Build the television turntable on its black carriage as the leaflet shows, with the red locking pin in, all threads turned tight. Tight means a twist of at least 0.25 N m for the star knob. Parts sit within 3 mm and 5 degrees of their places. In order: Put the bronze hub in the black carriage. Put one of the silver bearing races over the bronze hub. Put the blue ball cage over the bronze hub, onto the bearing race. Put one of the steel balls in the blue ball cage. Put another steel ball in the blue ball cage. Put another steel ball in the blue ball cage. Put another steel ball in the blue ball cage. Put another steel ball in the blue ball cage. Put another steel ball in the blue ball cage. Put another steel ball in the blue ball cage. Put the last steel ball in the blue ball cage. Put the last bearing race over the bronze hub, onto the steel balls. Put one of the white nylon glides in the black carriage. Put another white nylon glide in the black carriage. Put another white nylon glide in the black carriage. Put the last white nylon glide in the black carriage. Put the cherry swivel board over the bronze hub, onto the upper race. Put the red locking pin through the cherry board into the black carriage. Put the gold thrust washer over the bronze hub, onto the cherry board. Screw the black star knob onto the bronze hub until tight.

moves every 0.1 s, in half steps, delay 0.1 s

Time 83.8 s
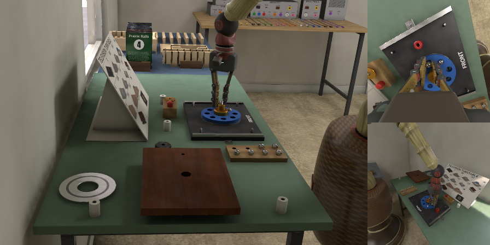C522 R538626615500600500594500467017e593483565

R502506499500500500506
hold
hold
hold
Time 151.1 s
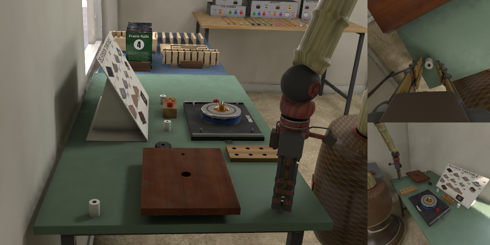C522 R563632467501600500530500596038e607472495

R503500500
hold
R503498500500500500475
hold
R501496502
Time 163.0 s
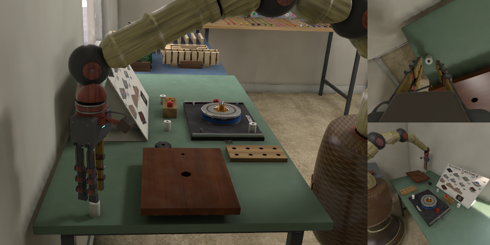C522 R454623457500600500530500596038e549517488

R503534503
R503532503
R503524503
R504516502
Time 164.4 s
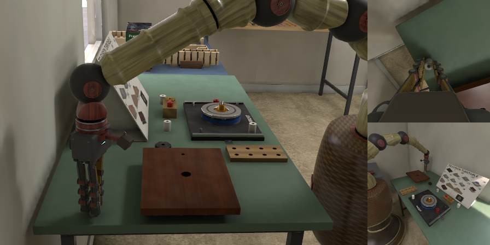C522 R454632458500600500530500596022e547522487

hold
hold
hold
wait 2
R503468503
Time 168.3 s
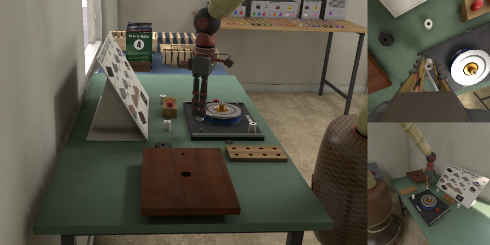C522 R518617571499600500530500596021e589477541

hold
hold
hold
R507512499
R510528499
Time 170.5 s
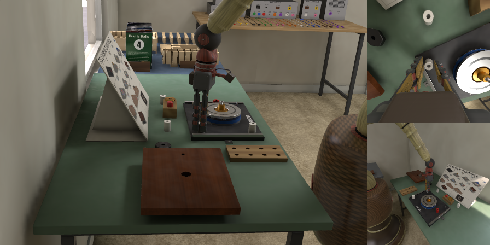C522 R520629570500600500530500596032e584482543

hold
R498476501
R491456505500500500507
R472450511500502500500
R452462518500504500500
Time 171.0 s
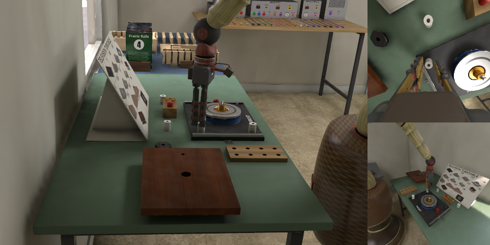C522 R518624571500600500530500595032e586480543

R427478526500508500500
R413492533500508500500
R411496535500508500500
R423498530500508500500
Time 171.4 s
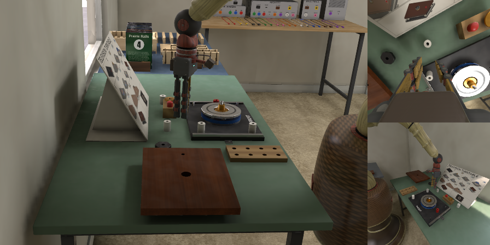C522 R502620577500600500534500594039e579484545

R448506519
R472514511
R491512502500502503500
hold
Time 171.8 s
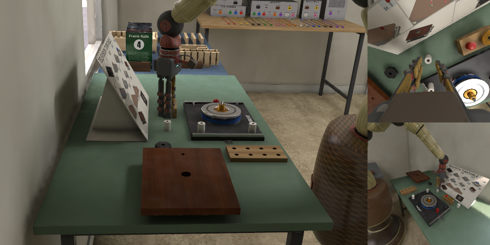C522 R492622580501600500537500593039e571491548

R503496500
hold
R501500502
R502512499
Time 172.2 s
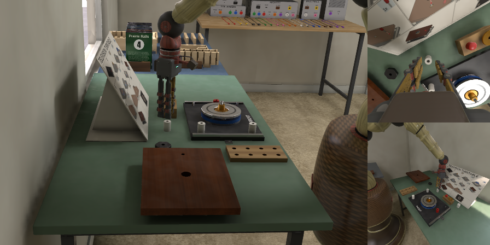C522 R492622580500600500538500592039e571492548

R502526499
R503534497
R502534499
R503526500
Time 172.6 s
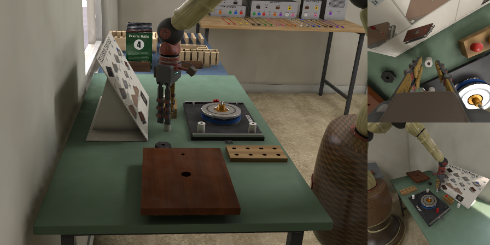C522 R492628580500600500538500592039e569494549

R503516500
hold
hold
hold
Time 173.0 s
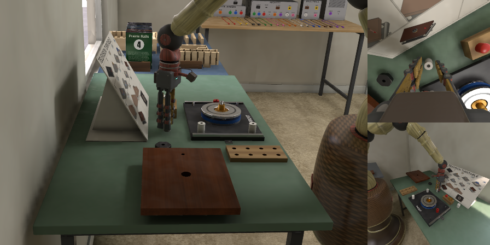C522 R492632580500600500538500592039e567496550

R502498499500500500475
hold
hold
R501496502
hold
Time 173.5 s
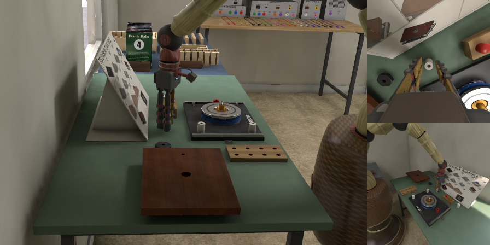C522 R492632580500600500538500592037e567497550

hold
hold
hold
R503496500500500500491
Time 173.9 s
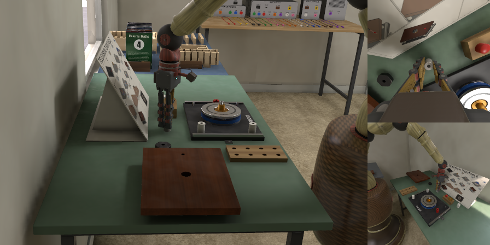C522 R492632580500600500538500592022e567497550

hold
hold
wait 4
R504472505
R508450512
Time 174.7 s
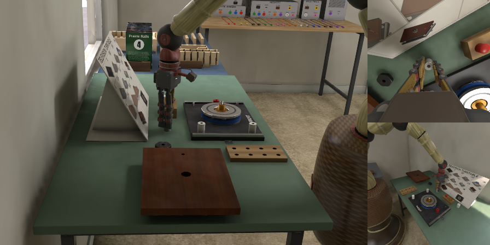C522 R492632580500600500538500592021e567496550

R516440534
R526452557
R535466583
R539476601
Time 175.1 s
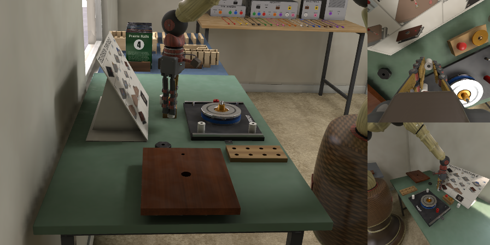C522 R495621589500600500538500592021e572492551

R545480607
R543480605503500500500
R543478605
R544480602
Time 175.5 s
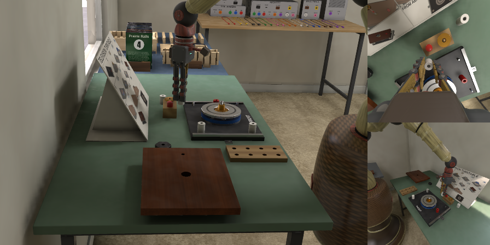C522 R504618611499600499538501593021e577491561

R541482597
R538486586
R527498561
R516510534
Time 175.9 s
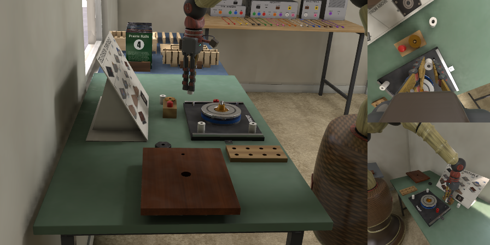C522 R512615631499600500538501593021e581493571

R508512512
hold
R502496496
hold
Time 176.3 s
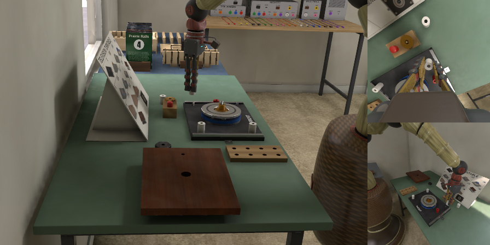C522 R513617634500600500538500593021e581495574

hold
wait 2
R500496494
hold
hold
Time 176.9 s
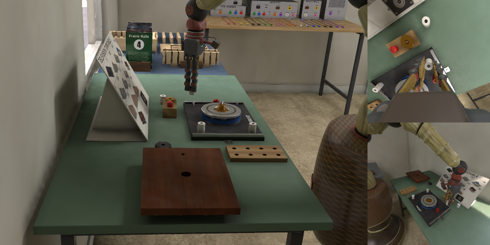C522 R513617634500600500538500592021e581495573

hold
R506512498
R509528495
R510534494
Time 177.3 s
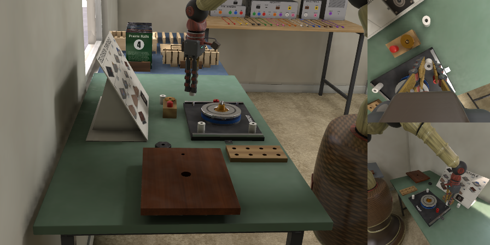C522 R514619633500600500538500592021e581495574

R508526493
R505520496
R503520497
R502518499
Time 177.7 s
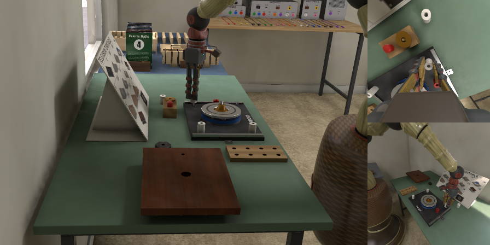C522 R514625633500600500538500592021e580497575

R502514499
R502506496
R502500496
hold
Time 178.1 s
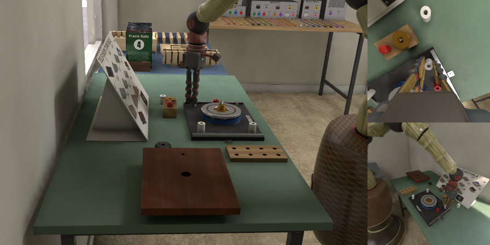C522 R514629633500600500538500592021e579499575

hold
R502496499500500500511
hold
hold
hold
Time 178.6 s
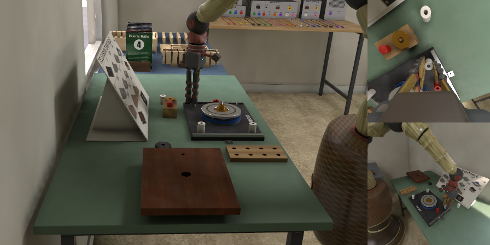C522 R514629633500600500538500592021e579499575

hold
hold
hold
hold
R499474498
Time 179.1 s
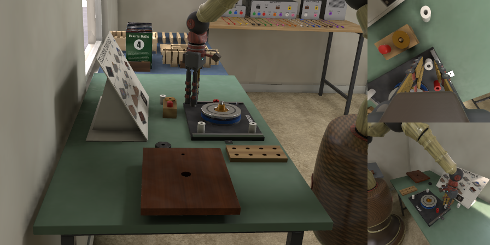C522 R514629633500600500538500592032e579499575

R490454501500502500506
R469448511500508500500
R450464519500516500500
R423480530500522500500
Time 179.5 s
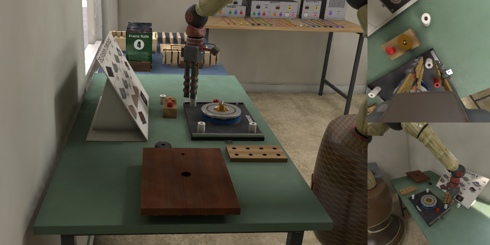C522 R512622634500600500540500592032e579498575

R408492534500526500500
R407498536500526500500
R417500532501524502500
R445506522501516502500
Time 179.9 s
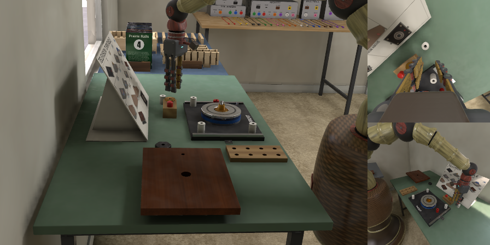C522 R494620641501600500555500583038e569511579

R469514511501510502500
R490512504
hold
hold
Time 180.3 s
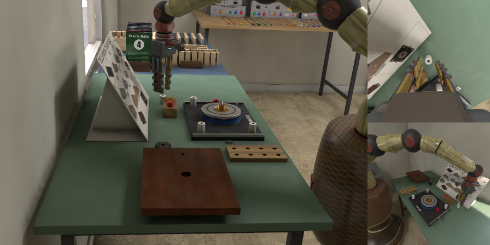C522 R485623645501600500563500578038e563521582

hold
hold
hold
R502510496
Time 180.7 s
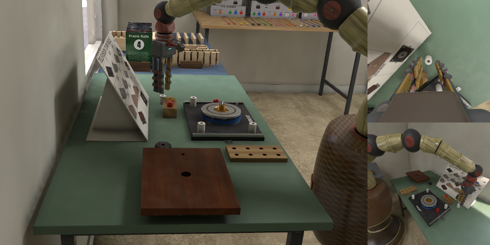C522 R485623645500600500562500578038e564521582

R502524496
R502534496
R500532497
R503526497
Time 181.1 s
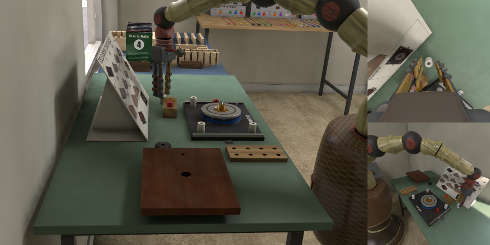C522 R485628645500600500562500578038e563523582

R503516497
R503504497
hold
hold
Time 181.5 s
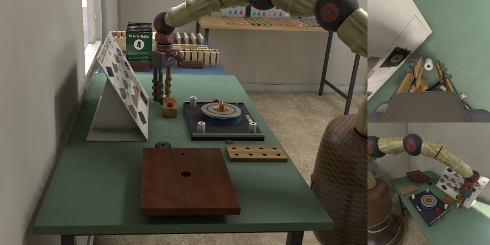C522 R485632644500600500562500578038e562526583

R500494497500500500475
hold
R503496497
R503496497
hold
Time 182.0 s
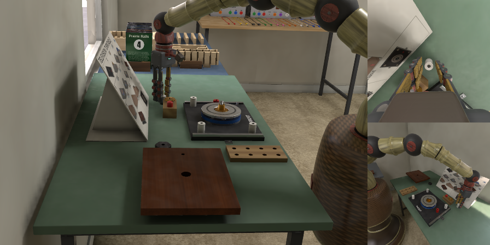C522 R485632644500600500562500578036e562526583

hold
hold
hold
hold
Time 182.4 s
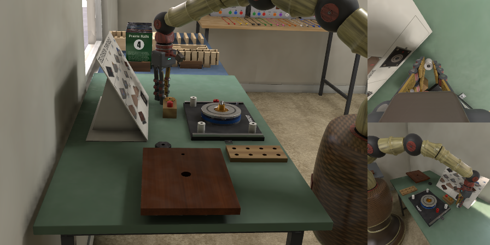C522 R485632644500600500562500578022e562526583

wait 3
R503496497
hold
hold
R506472498
R510450496
R524432495
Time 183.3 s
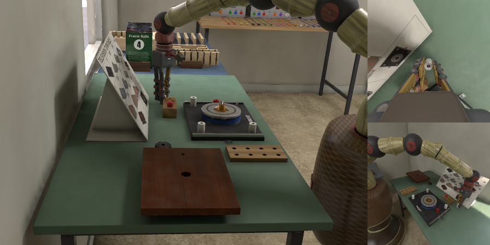C522 R485631644501600500562500578021e563525583

R546438492500498500500
R572452491
R590472488499496498500
R600484487499496498500
